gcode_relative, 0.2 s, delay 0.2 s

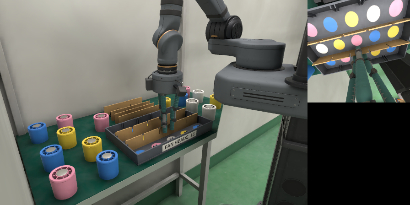R 307 165 44, 0 0 -100, 15 -99 0, 22. Base. Camera 10 747 389, 48 -80 -36, -86 -51 -1

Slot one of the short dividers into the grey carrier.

G91 G1 X0.8 Y-0.8 Z19.6
